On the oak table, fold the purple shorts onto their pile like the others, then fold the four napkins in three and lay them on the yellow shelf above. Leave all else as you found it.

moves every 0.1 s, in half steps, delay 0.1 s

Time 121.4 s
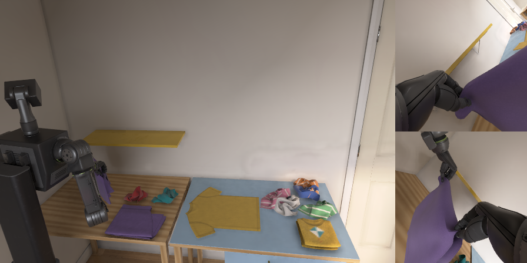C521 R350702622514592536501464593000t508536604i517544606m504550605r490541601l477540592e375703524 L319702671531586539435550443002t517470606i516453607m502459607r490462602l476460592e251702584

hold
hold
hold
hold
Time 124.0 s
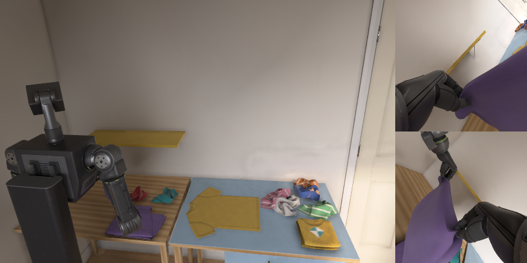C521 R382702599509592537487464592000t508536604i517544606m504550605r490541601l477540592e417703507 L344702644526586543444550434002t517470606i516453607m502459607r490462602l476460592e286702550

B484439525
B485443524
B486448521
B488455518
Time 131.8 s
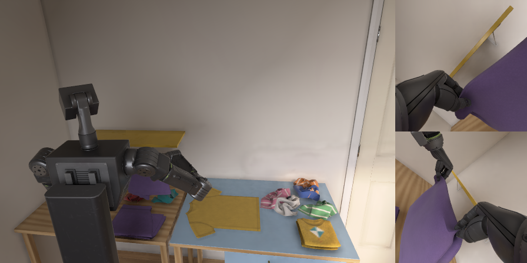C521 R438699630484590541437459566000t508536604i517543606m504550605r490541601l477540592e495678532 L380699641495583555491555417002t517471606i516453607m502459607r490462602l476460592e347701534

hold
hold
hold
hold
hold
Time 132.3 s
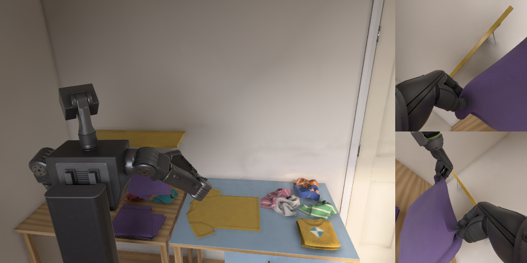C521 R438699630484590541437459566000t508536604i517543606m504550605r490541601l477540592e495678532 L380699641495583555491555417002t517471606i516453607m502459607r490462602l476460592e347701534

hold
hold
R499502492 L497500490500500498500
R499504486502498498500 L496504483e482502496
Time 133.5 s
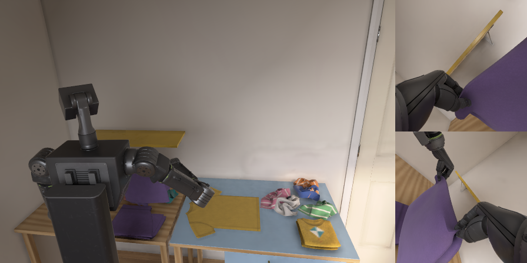C521 R436706618485589542435459564000t508536604i517543606m504550605r490541601l477540592e497681523 L378706629495582556492556418002t517471606i516453607m502459607r490462602l476460592e333703528

R492536457502498498500 L490536459e475502463
R492536459502496498500 L492536459
R492536459 L490538459502500498500
R492538461 L492538459
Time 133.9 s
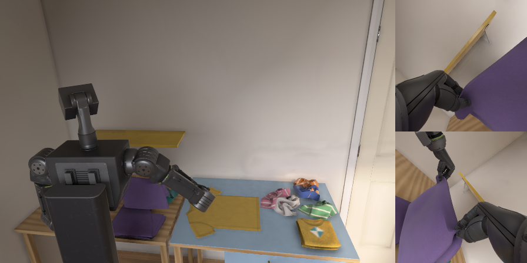C521 R435713611485589543434458563000t508536604i517543606m504550605r490541601l477540592e497682516 L377713622495582557492557418002t517470606i516453607m502459607r490462602l476460592e328703522

R492540461500498498500 L492540461
R492540461 L492540461
R492540461500498498500 L492540463
R492540461502498498500 L492542463502500500500
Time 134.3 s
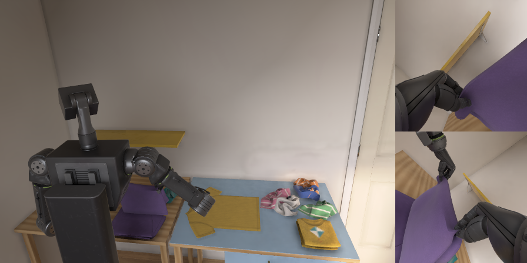C521 R434720604485589543433459562000t508536604i517543606m504550605r490541601l477540592e497683511 L376720615496581558492557419002t517470606i516453607m502459607r490462602l476460592e327704513

R494542463 L492542463
R494542463502498498500 L492542461
R494542463 L492540461
R492540461500498498500 L492540461502500498500e495496467
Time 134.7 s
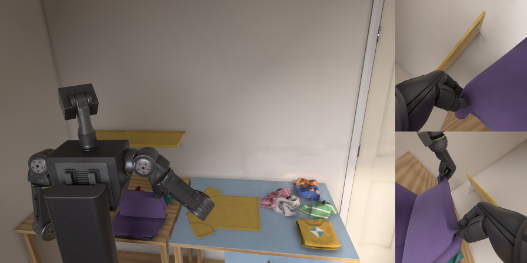C521 R433728598485588544432458561000t508536604i517544606m504550605r490541601l477540592e496685506 L375727609496581559492558419002t517470606i516453607m502459607r490462602l476460592e327703506

R492540461500498498500 L492540463
R492540461502498498500 L492542463
R494540463502498498500 L492542463502500500500
R494542463502498498500 L494542463504500500500
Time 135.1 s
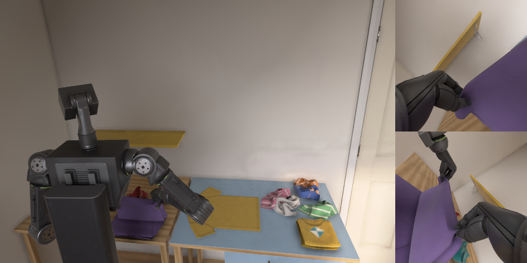C521 R431735592485588545431458559000t508536604i517544606m504550605r490541601l477540592e495686501 L373735603496580559492559420002t517470606i516453607m502459607r490462602l476460592e326702500

R494542463502498498500 L494542463
R494542463504498498500 L492542463504500498500
R494542463504498498500 L492542463
R494540463 L491542465504500498500
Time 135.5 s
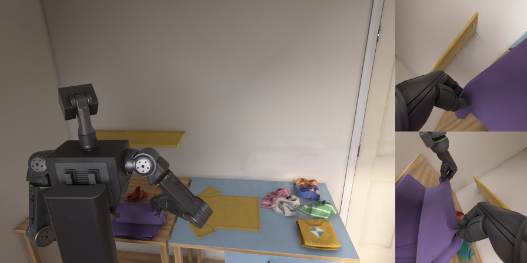C521 R431743586485588546430458558000t508536604i517544606m504549605r490541601l477540592e494687497 L372742597496579561492561421002t517470606i516453607m502459607r490462602l476460592e327702495

R492542463502498496500 L491542465
R492542463 L491542465
R494542463 L492540463502500500500
R494540461502500498500 L492540463
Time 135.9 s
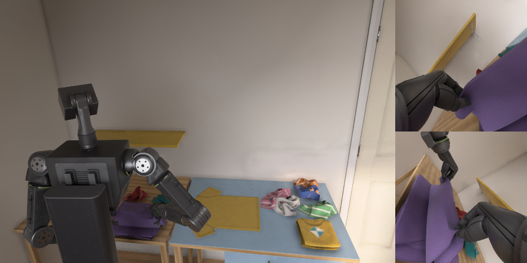C521 R429750579486587547429458557000t508536604i517544606m504549605r490541601l477540592e491688493 L371750591497578562492562422002t517470606i516453607m502459607r490462602l476460592e325701493

R494538461 L492540463502502498500
R492538459 L492538463
R492532463 L491534465
R493528465500502500500 L493528467
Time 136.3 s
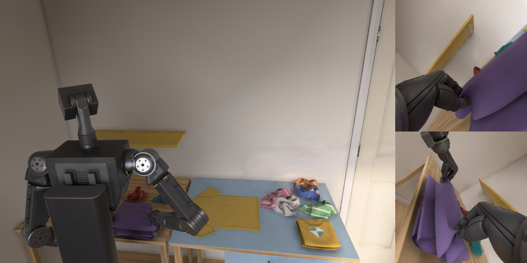C521 R428757573486587548429458556000t508536604i517544606m504549605r490541601l477540592e489689489 L370757584498577564492563423002t517470606i516453607m502459607r490462602l476460592e323700492

R495522471 L495522473
R496516478 L496516480500502502500
R497508488
R499504494 L496504496
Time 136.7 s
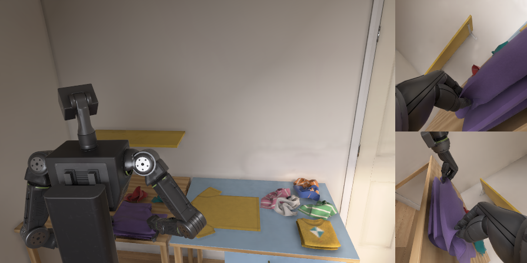C521 R428761568487586548429457557000t508536604i517544606m504549605r490541601l477540592e486690486 L370760580498577564492563423002t517470606i516453607m502459607r490462602l476460592e322700492

hold
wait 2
Rt506514495 Lr500499500l500499500
Rt505506498i501496498m499501500r499506501l498505501 Lt497488495i501505497m501500498r499493501l498495501
Rt505490501i501510501m499510501r499513501l498518501 Lt496504498i502490500m500489500r499483502l498484502
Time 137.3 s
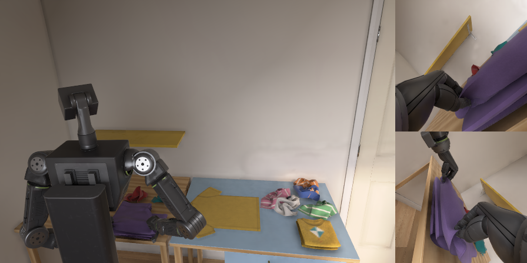C521 R427761568487587548429458557000t508536604i517544606m504549605r490541601l477540592e486690486 L369761579498577564491563423002t517470606i516453607m502459607r490462602l476460592e321700492

Rt504479501i500518500m500514500r500522501l500524500 Lt496515499i501484500m500478499r500478500l500475500
Rt503476500i499521499m500514500r500516500 Lt496518500i500484499m501480499r500480499
Rt501485500m500508500 L500500500t498514499i500489498r501489499
Ri500506499m500503500r500505500l501505499 Lt499506500i500496499r500494499l502495499
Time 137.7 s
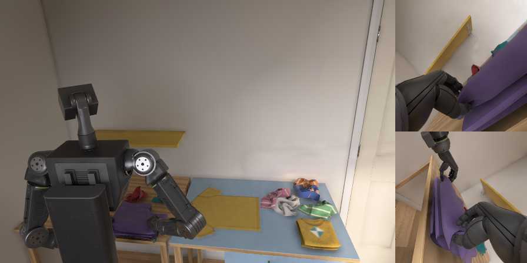C521 R428761568487587548429458557029t512519605i518559606m503562605r490560602l476562593e486690486 L369761579498577564491563423031t513482605i518438606m502439606r489440603l475437593e321700492

Rt500499500r500504500 Lt500501500
hold
hold
hold
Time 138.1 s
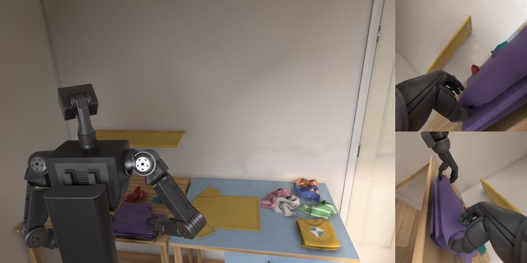C521 R427761568487587548429458557039t513513604i517565605m503565605r489566602l476567592e486690486 L369761579498577564491563423040t513487605i518434605m503435606r489434602l477433592e321700492

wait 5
R500498498
R505490494 L499494492
R511480489 L497488486
R517468486498502500500 L496478478
R519462486496506502500 L495472473498500500500
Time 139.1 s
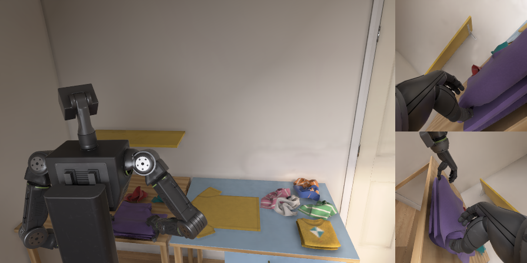C521 R429759567487587548429458557039t513513604i517565605m503565605r489566602l476567592e487689484 L369760578498577563491563423040t513487605i518434605m503435606r489434602l477433592e321699491

R517460490490514503500 L493468473492500499500
R513460493485522505500 L490466479486502499500
R512462497481528504500 L487464485478504498500
R512464501480530504500 L487462489476506498500
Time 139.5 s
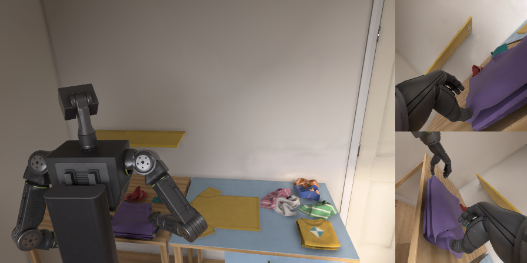C521 R432753565489589544434460564039t513513604i517565605m503565605r489566602l476567592e487686477 L368755574498580560491560420040t513487605i518434605m503435606r489434602l477433592e318696485

R514466503480532504500 L487462493474506497500
R513468507479532506500 L484462496474506499500
R513470511480530504500e419520466 L482462498474506499500
R513474513478530504500 L482462500474508499500
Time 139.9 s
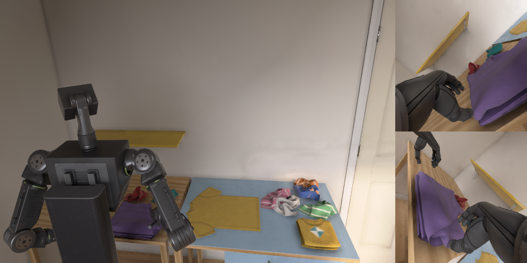C521 R434746565493594533451468581039t513513604i517565605m503565605r489566602l476567592e476688468 L365748572501589545489545411040t513487605i518434605m503435606r489434602l477433592e315693479

R512476517478530504500 L481464504472506499500
R512480519480530504500 L479466506472506499500
R510484519483526504500 L481470506476506498500
R508490517488520503500 L485476507482504498500
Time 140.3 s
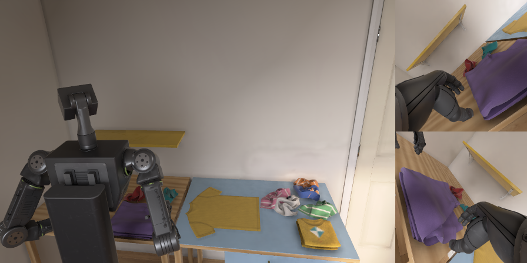C521 R437743568496598521467479592039t513513604i517565605m503565605r489566602l476567592e463692466 L362742572503595530485530406040t513487605i518434605m503435606r489434602l477433592e305691485

R505494509492512501500
R504498504 L498494502
L500498500498500500500
R502500500500500500500
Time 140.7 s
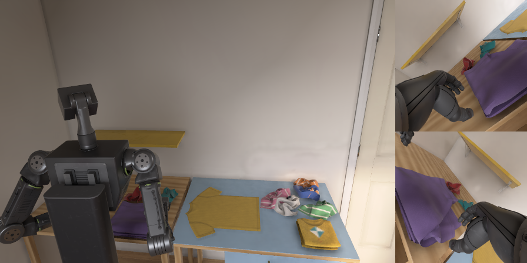C521 R437742569496599517474483595039t513513604i517565605m503565605r489566602l476567592e457695467 L361739572504597524484524404040t513487605i518434605m503435606r489434602l477433592e300689489

hold
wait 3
R502500500 L502500500
R502500502 L504500500
hold
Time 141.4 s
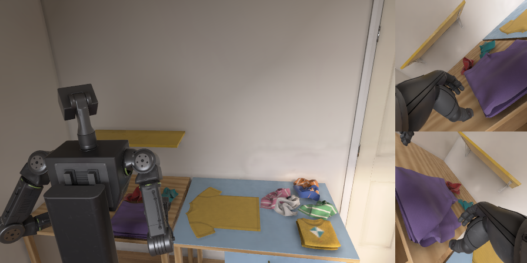C521 R438742569496599517474483595039t513513604i517565605m503565605r489566602l476567592e457695467 L361739572505597524484524404040t513487605i518434605m503435606r489434602l477433592e300689490

hold
hold
R506502503502494500500
R513506507504488502500
R523510512506480505500
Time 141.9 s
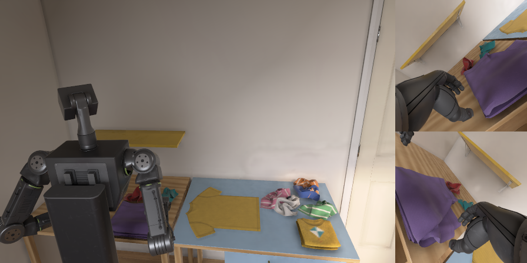C521 R438742570496599517474483595039t513513604i517565605m503565605r489566602l476567592e458695468 L361739573505597524484524404040t513487605i518434605m503435606r489434602l477433592e300690490

R530514517507474507500
R532518519507470507500
R530520521507468507500
R528520521509468507500
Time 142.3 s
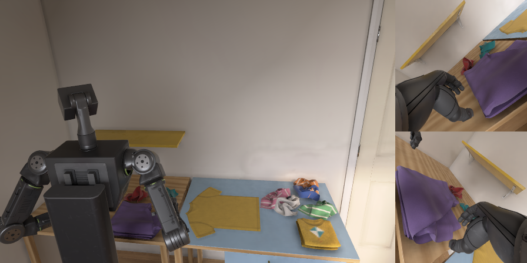C521 R442744572490598520460478589039t513513604i517565605m503565605r489566602l476567592e474692473 L361739573505597524484524404040t513487605i518434605m503435606r489434602l477433592e300690490

R524522520509468507500
R520522518509468507500e602446584
R523524516507470507500
R524528516508470505500
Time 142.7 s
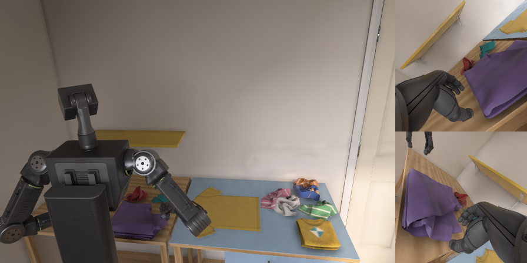C521 R445748576482596522445471578039t513513604i517565605m503565605r489566602l476567592e493685486 L361739573505597524484524404040t513487605i518434605m503435606r489434602l477433592e300690490

R526530517508472503500e521490552
R518528518510470505500e483522526 L498500500
R510526517509470507500
R506528517507468507500
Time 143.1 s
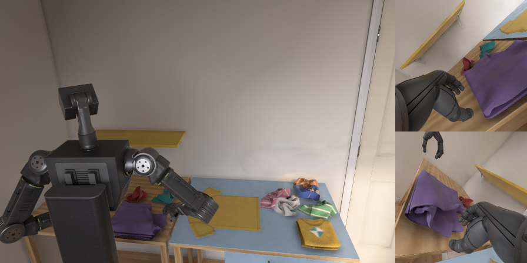C521 R450753580476594523432467566039t513513604i517565605m503565605r489566602l476567592e499682497 L361740573505597523484524404040t513487605i518434605m503435606r489434602l477433592e300690490

R504530517507468507500
R502534516505468507500
R500536518503468506500
R498538518503468506500
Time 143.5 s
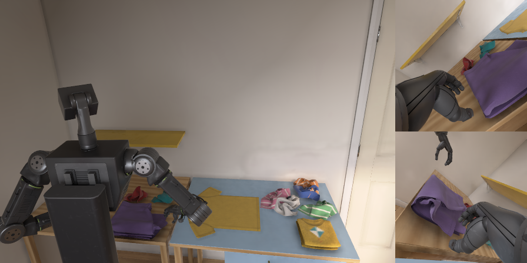C521 R451759583467592521423461550039t513513604i517565605m503565605r489566602l476567592e492688502 L361739573505597524484524404040t513487605i518434605m503435606r489434602l477433592e300690490

R492538515503468506500
R483536512502476504500
R473534511500484502500
R467528509500492500500
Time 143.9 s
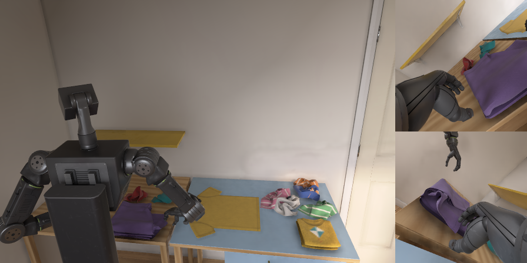C521 R449766585459590516417456534039t513513604i517565605m503565605r489566602l476567592e485692514 L361740573504597523484524404040t513487605i518434605m503435606r489434602l477433592e300690490

R467520507
R478510504
hold
Ri500504501
